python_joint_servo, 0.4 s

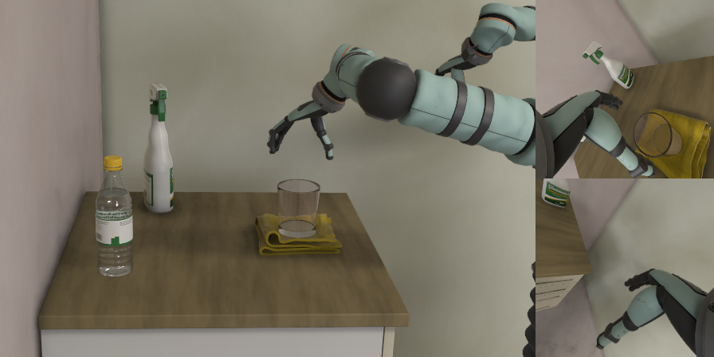R joints 112 40 -75 98 -139 105 -129, 503 12 246, 0 0 -100, 100 0 0, 81, tips 13 -10 103, 18 89 104, 3 90 105. L joints 96 89 -85 108 94 -86 100, 530 382 181, 0 0 -100, -87 -50 0, 81, tips 13 17 99, 18 -96 101, 4 -96 102. Torso joints 258. Camera -690 1369 627, 76 -57 -30, -59 -81 3
right.servo_j([1.955, 0.690, -1.312, 1.718, -2.427, 1.829, -2.251])
right.gripper.move(0.081)
right.move_thumb(0.013, -0.010, 0.103)
right.move_index(0.018, 0.089, 0.104)
right.move_middle(0.003, 0.090, 0.105)
left.servo_j([1.678, 1.561, -1.484, 1.882, 1.646, -1.493, 1.743])
left.gripper.move(0.081)
left.move_thumb(0.013, 0.017, 0.099)
left.move_index(0.018, -0.096, 0.101)
left.move_middle(0.004, -0.096, 0.102)
torso.move(0.258)

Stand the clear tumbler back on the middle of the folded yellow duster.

finish()
